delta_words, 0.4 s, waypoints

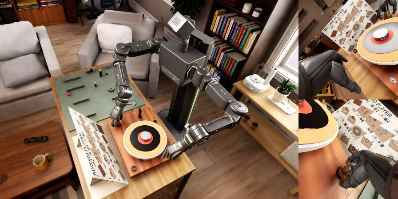R -134 997 738, 0 100 0, -52 0 -86, 49, tips 12 8 104, 20 70 105, 5 70 105, -8 35 50, -18 34 45. L 165 890 469, 0 100 0, 96 0 29, 53, tips 13 6 105, 13 -84 105, 5 -37 62, -8 -33 55, -18 -33 50. Base. Camera 1067, 4 73 69, 100 -6 0

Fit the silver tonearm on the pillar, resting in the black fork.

R up 17 open 2t500499500i500501500m500501500r500499505l501499503 L close 1t500500500i499500500m500500500r500500500l501500500 B500500500
